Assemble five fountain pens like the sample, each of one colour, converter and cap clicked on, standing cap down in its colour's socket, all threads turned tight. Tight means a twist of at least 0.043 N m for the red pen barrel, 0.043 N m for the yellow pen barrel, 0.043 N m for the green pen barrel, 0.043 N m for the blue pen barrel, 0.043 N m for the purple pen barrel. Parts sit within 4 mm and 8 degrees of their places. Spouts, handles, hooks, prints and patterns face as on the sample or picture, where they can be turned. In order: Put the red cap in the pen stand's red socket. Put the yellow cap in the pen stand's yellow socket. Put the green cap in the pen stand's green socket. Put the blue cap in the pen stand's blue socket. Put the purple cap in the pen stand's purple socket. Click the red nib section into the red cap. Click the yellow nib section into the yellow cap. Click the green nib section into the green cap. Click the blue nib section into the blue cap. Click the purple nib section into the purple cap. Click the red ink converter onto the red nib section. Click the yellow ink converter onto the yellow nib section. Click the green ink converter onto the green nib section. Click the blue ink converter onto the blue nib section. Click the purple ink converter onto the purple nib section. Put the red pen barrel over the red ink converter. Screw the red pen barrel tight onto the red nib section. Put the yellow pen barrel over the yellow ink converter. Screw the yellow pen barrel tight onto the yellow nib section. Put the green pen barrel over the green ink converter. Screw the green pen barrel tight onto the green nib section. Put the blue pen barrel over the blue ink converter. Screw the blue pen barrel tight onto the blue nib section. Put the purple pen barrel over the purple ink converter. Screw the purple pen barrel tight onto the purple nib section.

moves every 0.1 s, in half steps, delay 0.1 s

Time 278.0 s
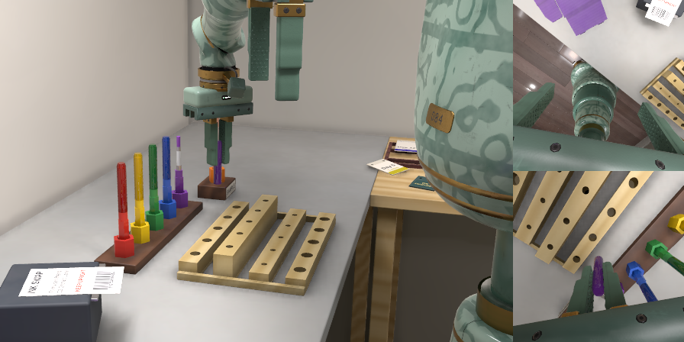C516 R484578540499600500425499434013e501496475 L505527418499600500479500598110e526481350

R456446547500388500500e472460544 L500498500
R457450546500388500500e475460547
R461458544501390502500e478464545
R464466537501390502500e482466541
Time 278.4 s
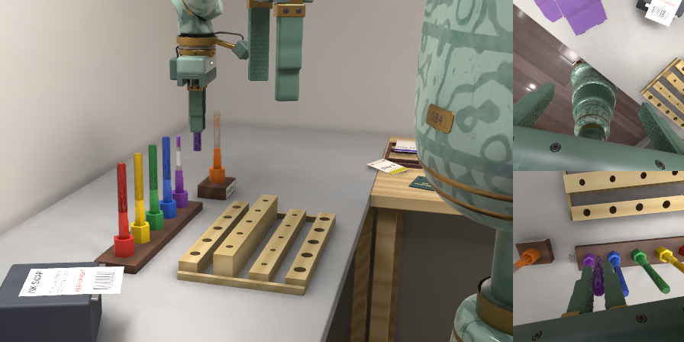C516 R474565551500600500509500400013e493486487 L505527418499600500479500598110e526481350

R470476532500388500500
R476484526500392500500
R485494518501412502500
R492500510501436502500
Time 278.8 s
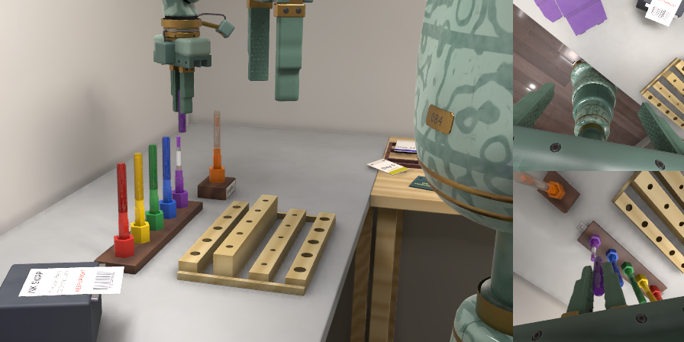C516 R468560557500600500577500436013e491481493 L505527418499600500479500598110e526481350

R496502505500466500500
R498500501500488500500
hold
R502500499
